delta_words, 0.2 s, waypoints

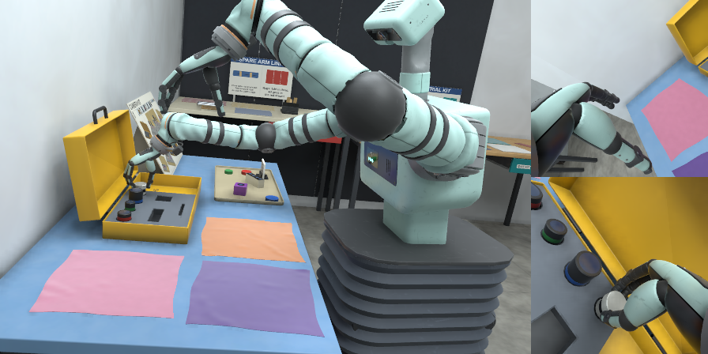R -322 416 1236, -1 100 2, -96 0 -27, 28, tips 13 18 104, 18 57 105, 3 59 105. L -116 116 792, 0 100 0, 99 0 17, 81, tips 13 10 103, 18 -89 104, 3 -90 105. Base. Camera 488, 3 28 96, 99 -11 0

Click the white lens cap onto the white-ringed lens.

R down 9 away 1 tipaway 0 close 14t502533488i499480493m501487496 L left 2 down 1 away 1 B501501500
